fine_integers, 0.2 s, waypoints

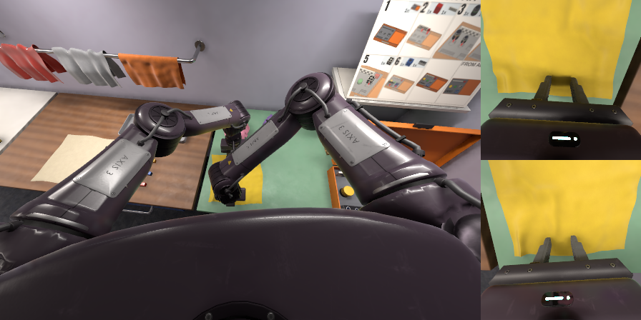R 312 9 15, 20 -3 -98, -12 -99 0, 39. L 492 -14 15, -19 2 -98, 13 99 0, 38. Base. Head -6 62. Camera 119 -7 709, 47 -5 -88, -10 -99 0
31166,929,1474,31065,-1945,3098,3887,49182,-1444,1469,-1959,-29432,-145,3805,0,0,0,-1006,10790

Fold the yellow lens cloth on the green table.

31148,912,1249,31133,-2159,3035,2890,49143,-1391,1200,-1831,-29375,-261,2807,0,0,6,-1006,10787
